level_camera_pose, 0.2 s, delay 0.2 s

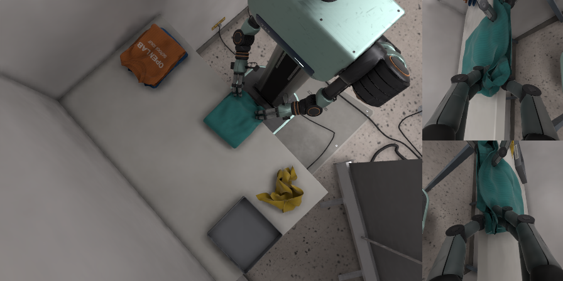R 128 1306 352, -6 42 -90, -38 -85 -37, 4, tips 0 -12 146, 12 7 147, -12 13 147. L 217 1306 255, -90 43 -8, 37 85 37, 2, tips 0 12 144, 12 -5 147, -12 -9 147. Base. Camera 1322, 0 99 10, 100 0 0
R532827338494542410462415463004t500500500i500500500m500500500 L554827314410543492537585537002t500500500i500500500m500500500 B500500500

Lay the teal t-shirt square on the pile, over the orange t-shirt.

R532822338497546411459418459000t500509496i500491496m500492497 L554822314413549496543580542000t500474485i500523487m500525487
